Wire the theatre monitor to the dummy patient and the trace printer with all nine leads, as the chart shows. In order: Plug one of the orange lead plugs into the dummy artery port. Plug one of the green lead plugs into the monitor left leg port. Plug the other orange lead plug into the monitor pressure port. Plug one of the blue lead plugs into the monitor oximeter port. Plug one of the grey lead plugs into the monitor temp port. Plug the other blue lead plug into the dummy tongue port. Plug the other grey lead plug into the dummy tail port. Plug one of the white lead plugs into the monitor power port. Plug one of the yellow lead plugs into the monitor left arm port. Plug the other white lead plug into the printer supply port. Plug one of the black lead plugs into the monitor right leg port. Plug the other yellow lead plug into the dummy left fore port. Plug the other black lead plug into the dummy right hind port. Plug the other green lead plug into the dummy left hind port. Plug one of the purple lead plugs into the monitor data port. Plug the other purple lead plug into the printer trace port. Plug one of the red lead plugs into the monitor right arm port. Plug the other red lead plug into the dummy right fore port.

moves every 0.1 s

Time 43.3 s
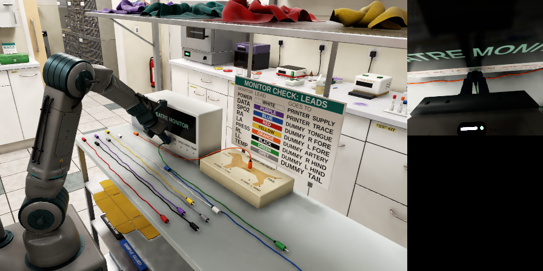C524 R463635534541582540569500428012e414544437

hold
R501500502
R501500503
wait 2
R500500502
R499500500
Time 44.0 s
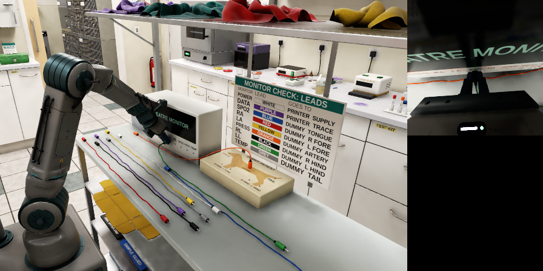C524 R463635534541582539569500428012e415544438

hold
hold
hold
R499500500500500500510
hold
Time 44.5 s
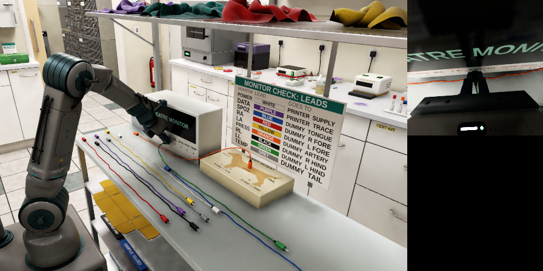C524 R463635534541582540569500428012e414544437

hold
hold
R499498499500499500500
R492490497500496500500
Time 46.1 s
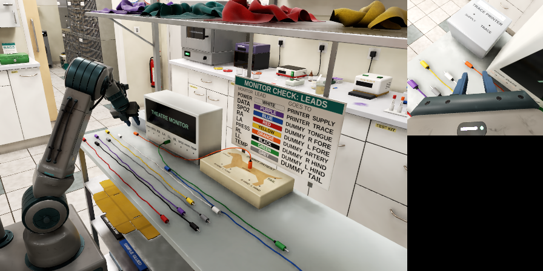C524 R421627567517581556599484494034e421549450

R487507532500481496500
R494510525501485497500
R498511517501489498500
R500508508
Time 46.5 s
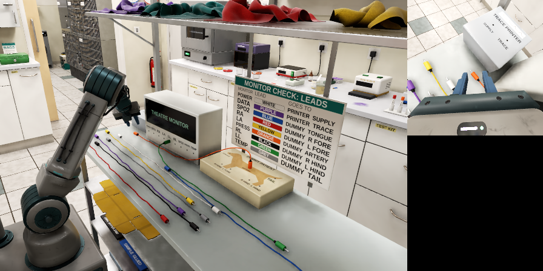C524 R419631576509580559597480513034e429556459

hold
hold
R500499500
Re504502500
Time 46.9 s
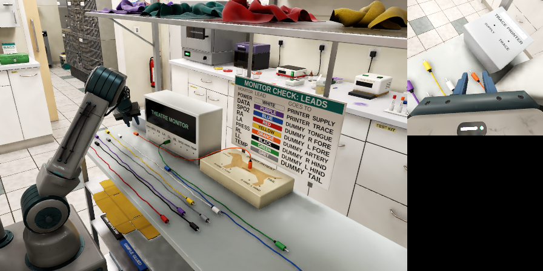C524 R419632577509580559597480513034e429557459

hold
hold
hold
R503508502500500499500
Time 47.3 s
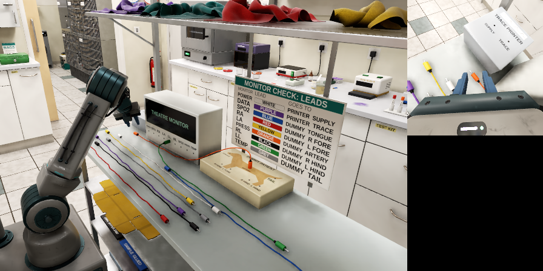C524 R419632577509580559597480513034e430557459

R506516504500501499500
R505520504
R502517502500501500500
R500510500
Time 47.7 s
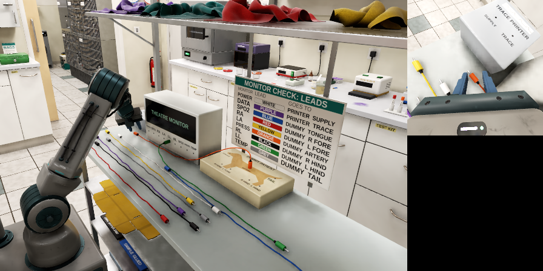C524 R421639578510580559597479511034e430559463

hold
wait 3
R500500500
R500501500500501500500
R500503500
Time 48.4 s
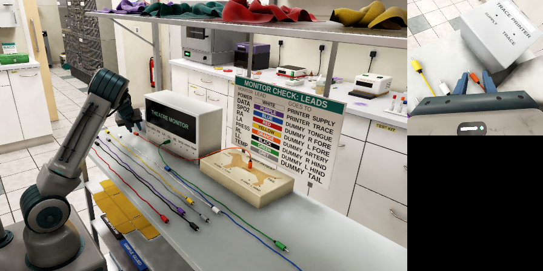C524 R420640578511580559597479511034e430559463

R500505499
R500506499
R500506500
R497504500500500502500
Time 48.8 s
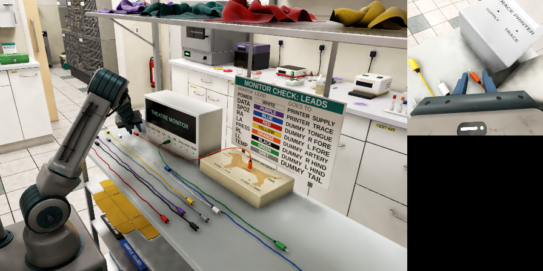C524 R420642578511580559597479511034e429559464

R495502499500500504500
R493500498500500506500
R493501498499500507485
R493502498498500511500
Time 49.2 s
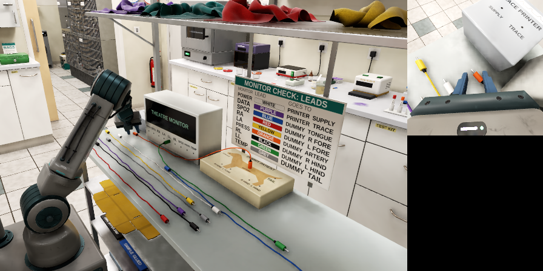C524 R418642577505581559598486510034e432560463

R493502498498500514500
R501500500500500498500
hold
hold
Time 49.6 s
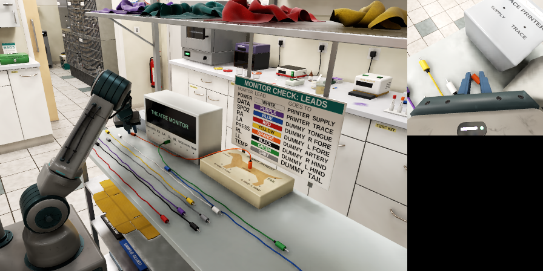C524 R416642577503581558599488511019e432560463

hold
hold
R500500501
hold
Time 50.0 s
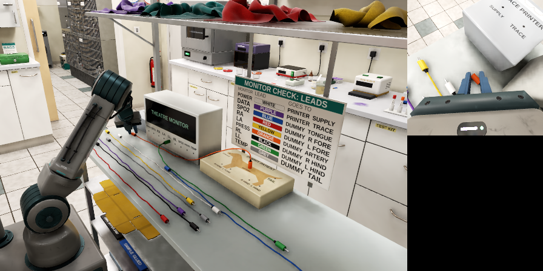C524 R417642577503581558599488511019e432560463

R500499501500500499515
R498493505501500497500
R495486511501500495500
R493486515501499494500
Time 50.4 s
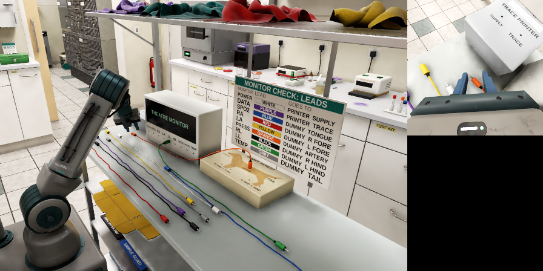C524 R416639580507581559598484511034e430560464

R493492515501499494500
R496498510501500496500
hold
hold
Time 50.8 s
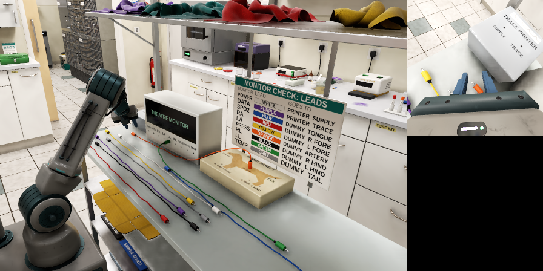C524 R415638584511580559597479511034e427560468

hold
hold
R497501498498495506475
R495503496497491513500e537520496
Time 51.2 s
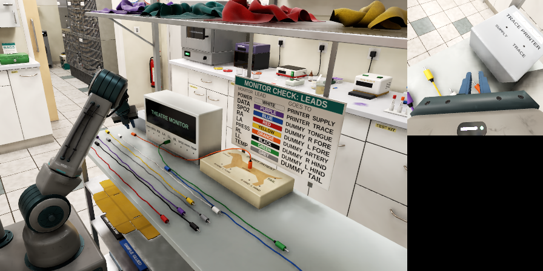C524 R414638583504581558598484515007e429561468

R496506495496490515500
R496508497497491513500
R496506498498494508500
R499503499
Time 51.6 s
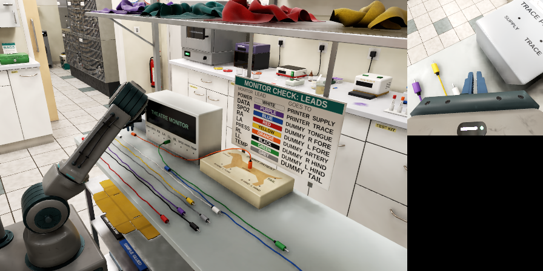C524 R413641582486582555597499525008e443570467

hold
hold
hold
R500501500
R500502500501500501500
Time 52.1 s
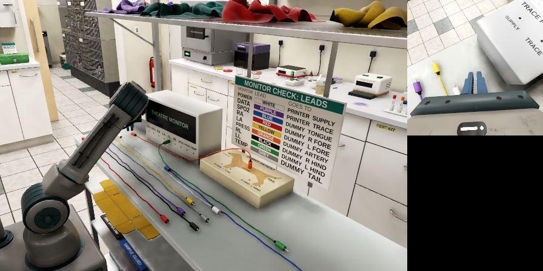C524 R413640582486582555597499525008e443570467

R501504500
R501505500
R500506500
R499506500
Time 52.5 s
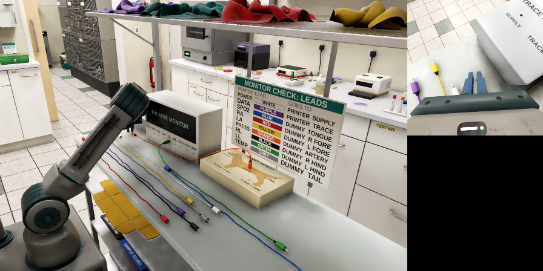C524 R413642582485582556597500525008e444571467

R500506500
R500506500
R500506500
R500506500
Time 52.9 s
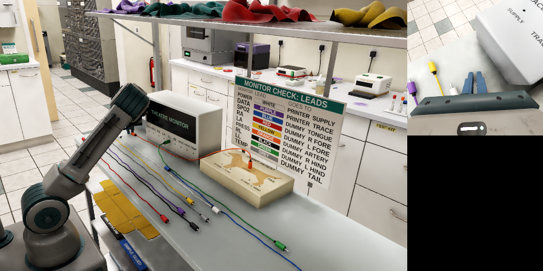C524 R413644582485582556597500525008e444571467

R500500500
hold
hold
hold
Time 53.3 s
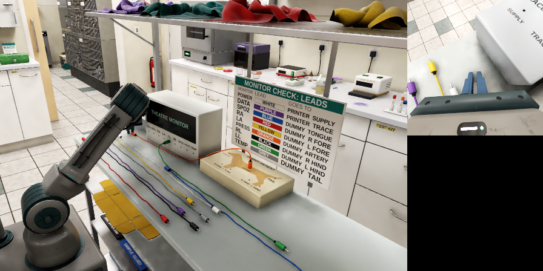C524 R413644582485582556597500525008e444571467

hold
hold
R500500500500500500526
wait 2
R500500500
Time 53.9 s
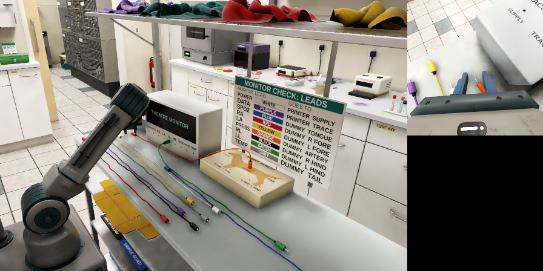C524 R413644582486582556597500525034e443571468

R502500498
R507500492
R513500486
R514500485500501500500
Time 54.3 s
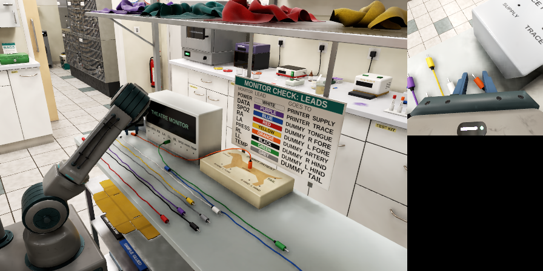C524 R415644579486582556597500525034e445570465

R511500489
R506500494
hold
hold
R501500499500500500467
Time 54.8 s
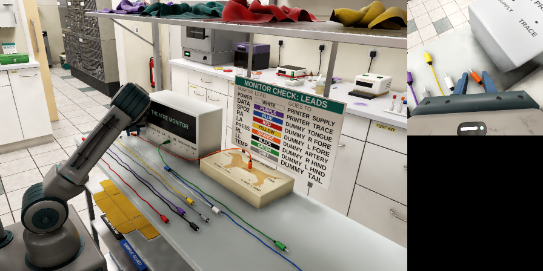C524 R418644576486582556597500525034e446569462

hold
hold
R501500501
hold
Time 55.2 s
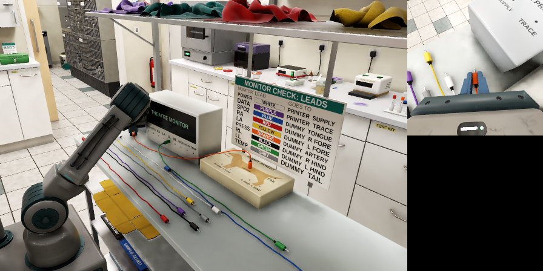C524 R418644576486582556597500525012e446569462

R503491498500502501500
R505479493500504501500
R511466482500509500500
R516459471500515500500e481468463
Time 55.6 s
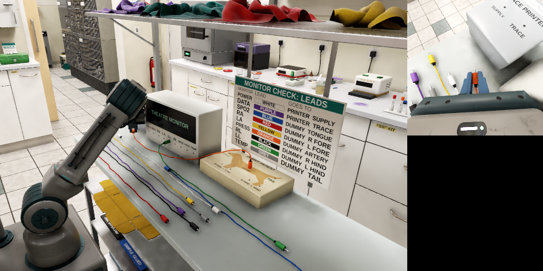C524 R418639574488582556598500521012e443564457

R522458463500519500500e474465456
R522460460500520501500
R523462459500521500500
R524463458499521500500
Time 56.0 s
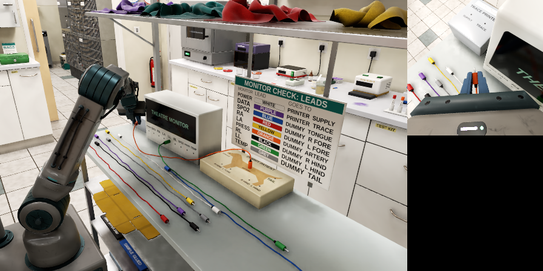C524 R429621558505581558600500491012e430550439

R526465458499520500500
R528468459499520500500e465484464
R531473459499519500500e476491466
R536478458500519500500e485495467
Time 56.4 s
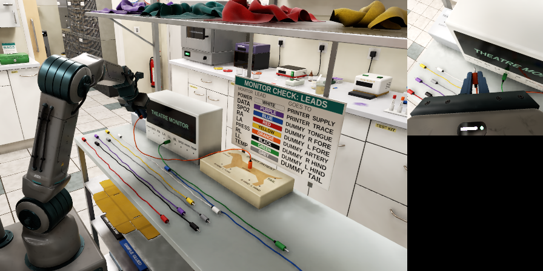C524 R440608541520582554594500465012e416543424

R541489457500518500500e491498470
R543503457500517500500e495500474
R542517460500515500500e497501481
R540528464500513500500e496500488
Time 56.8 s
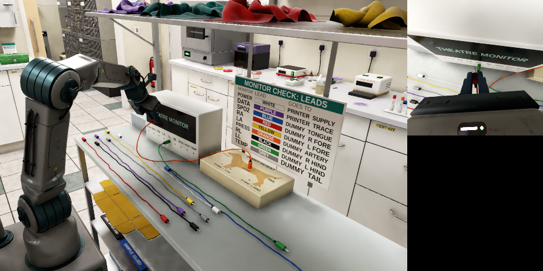C524 R456608524532582548583501444012e414543413

R538536468499511500500
R535542472499510500500
R531542476500509500500
R528540480500508500500
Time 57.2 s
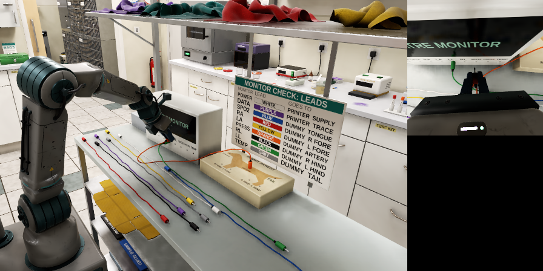C524 R469622513537582543575500434012e412542414

R523533486500506500500
R517525492500504499500
R510515497
hold
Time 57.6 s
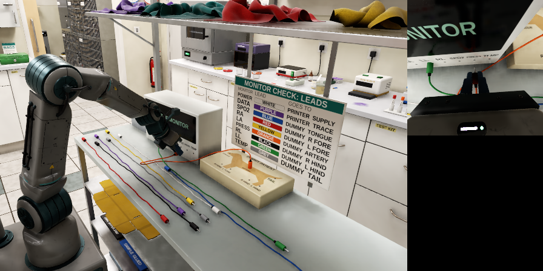C524 R478635509541582540570500428012e413543420

R501501500500501500500
hold
R500500500
hold
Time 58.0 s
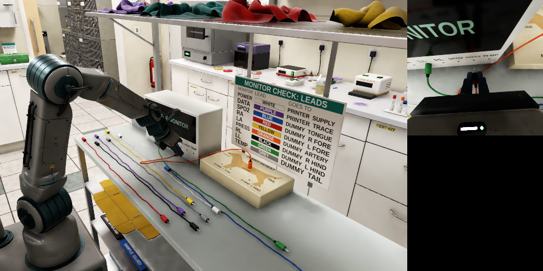C524 R478635509541582540569500428012e413542420

hold
R502499502
R504499504
R505499505
